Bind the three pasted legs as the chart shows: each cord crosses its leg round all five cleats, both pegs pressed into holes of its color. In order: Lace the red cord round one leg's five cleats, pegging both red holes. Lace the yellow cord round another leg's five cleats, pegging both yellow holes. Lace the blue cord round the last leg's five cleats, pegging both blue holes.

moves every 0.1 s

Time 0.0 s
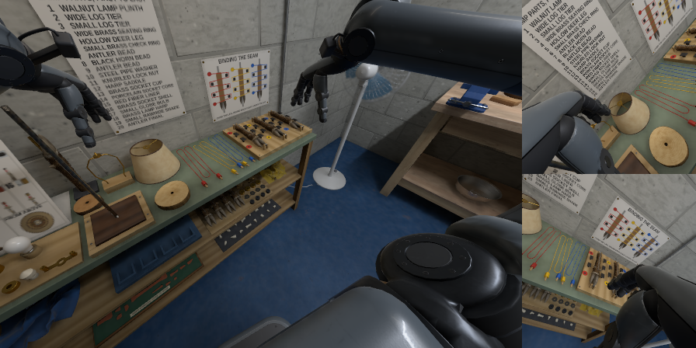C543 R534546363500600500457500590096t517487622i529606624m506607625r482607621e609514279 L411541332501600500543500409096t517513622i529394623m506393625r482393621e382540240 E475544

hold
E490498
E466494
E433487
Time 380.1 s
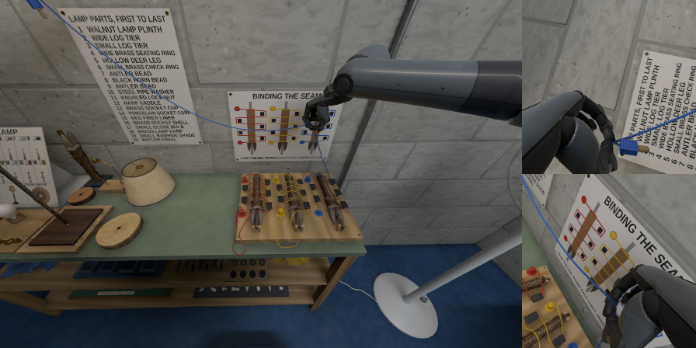C540 R544562380500600500456500590000t516542608i524549609m506545563r486543557e602513281 L386479369460560569455553428000t517461607i524451609m506455563r486457557e389540277 E500540

hold
hold
hold
hold
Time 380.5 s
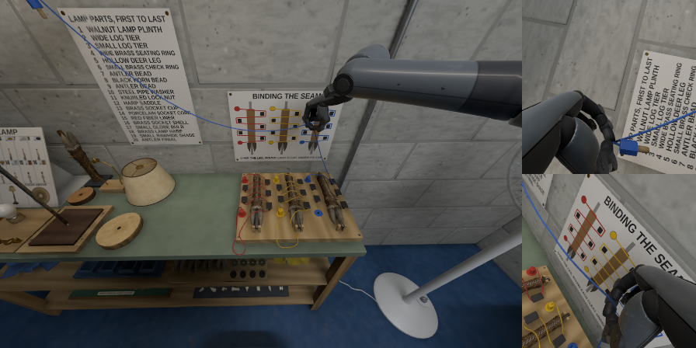C540 R544562380500600500456500590000t516542608i524549609m506545563r486543557e602513281 L386479369460560569455553428000t517461607i524451609m506455563r486457557e389540277 E500540

hold
hold
hold
R500505500 L510506504499501499500
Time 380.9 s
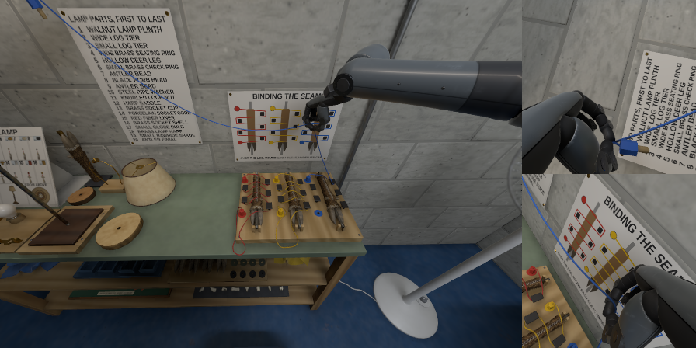C540 R544562380500600500456500590000t516542608i524549609m506545563r486543557e602513281 L386479369460560569455553428000t517461607i524451609m506455563r486457557e389540277 E500540

R501511501 L520513508497503499500
R502514502 L525516511496504499500
R502516502 L525514510496504499500
R501527501500499500500 L522513508496504499500
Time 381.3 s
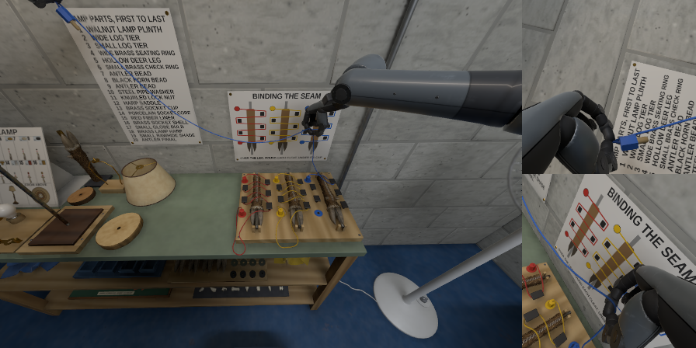C540 R545566380500600500456500590000t516542608i524549609m506545563r486543557e603515281 L394484372464564568453551428000t517461607i524451609m506455563r486457557e391542280 E500540

R500539500 L519511506497504499500
R499541495500499500500e503509502 L518511505498503499500
R498536489e505506498 L518511505497503499500
R498530483e508505494 L518511504497503499500
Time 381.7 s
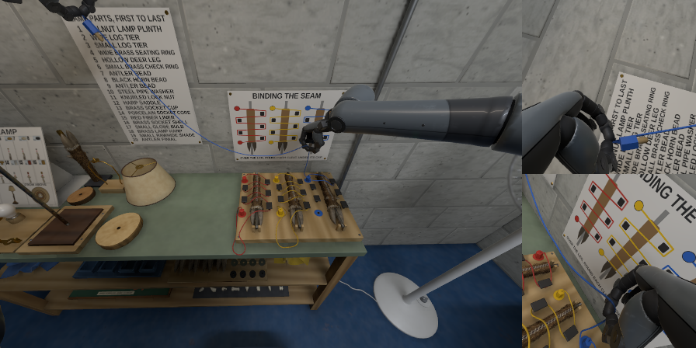C540 R544583378500600500454500589000t516542608i524549609m506545563r486543557e604519282 L404490375469568567449548428000t517461607i524451609m506455563r486457557e393543282 E500540

R499529478500499500500e510505492 L519510504497503499500
R499528476 L522512504497504499500
R501528477500499500500 L524514505497504499500
R505529479 L524515505496503499500
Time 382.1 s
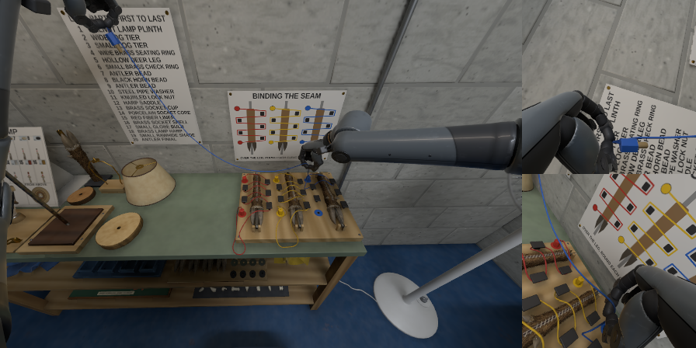C540 R544595369500600500453500588000t516542608i524549609m506545563r486543557e609521278 L413495378473571565446545429000t517461607i524451609m506455563r486457557e395545284 E500540

R510529482500499500500 L523514504496503499500
R517528486 L521512502497504500500
R523525489500499500500 L519511501497503500500
R529520493500499500500 L517510501497503499500
